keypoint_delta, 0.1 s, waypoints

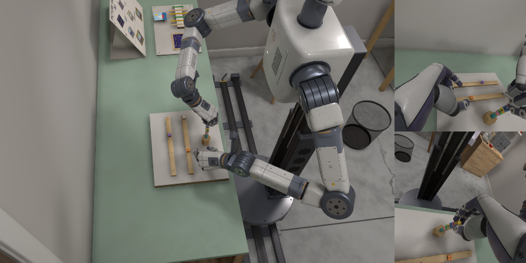R 86 1199 851, 0 100 1, 95 1 -30, 4, tips 15 37 124, 24 56 125, 6 57 126, -10 40 64, -21 39 58. L 63 1196 711, -17 67 72, 97 0 23, 20, tips 15 -22 124, 15 -71 126, 6 -43 74, -10 -41 66, -21 -39 59. Base. Camera 1388, 3 83 55, 100 -3 0

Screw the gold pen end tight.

R501500501514499507488499488t502516495i498492497m500492497r500500497l501501497 L500500500505500502496500500t500500500i500500500m500500500r500500499l500500500 B500500500
